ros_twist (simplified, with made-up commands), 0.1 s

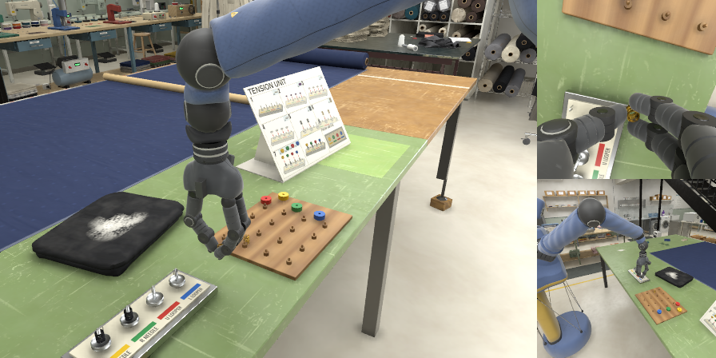R 693 -605 954, -1 -1 -100, -100 2 1, 0, tips 0 -11 177, 15 12 178, -15 12 178. Base. Camera 358 16 1422, 31 -85 -43, -94 -35 0

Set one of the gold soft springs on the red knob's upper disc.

twist: {linear: {x: 0.133, y: 0.184, z: 0.002}, angular: {x: -0.01, y: 0.00, z: -0.19}}
gripper: {position: 0.000}
thumb: {thumb_x: 0.000, thumb_y: 0.000, thumb_z: 0.000}
index: {index_x: 0.000, index_y: 0.000, index_z: 0.000}
middle: {middle_x: 0.000, middle_y: 0.000, middle_z: 0.000}
cmd_vel: {linear: {x: 0.000, y: 0.000}, angular: {z: 0.00}}
